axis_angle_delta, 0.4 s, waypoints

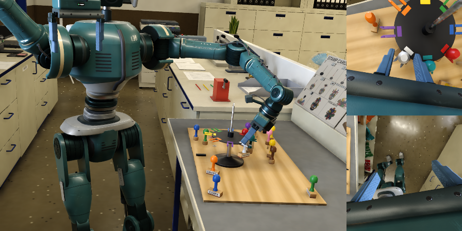R 388 -269 480, 0 0 -100, 0 -100 0, 110. L 451 353 132, -43 -24 -87, -48 88 0, 40. Base. Camera 1334 -678 621, -75 58 -30, 60 80 5

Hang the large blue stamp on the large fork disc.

left position: 0.8 0.2 2.9; rotation: 0.30 -0.31 0.90 2.8
base: 0.0 0.0 0.0
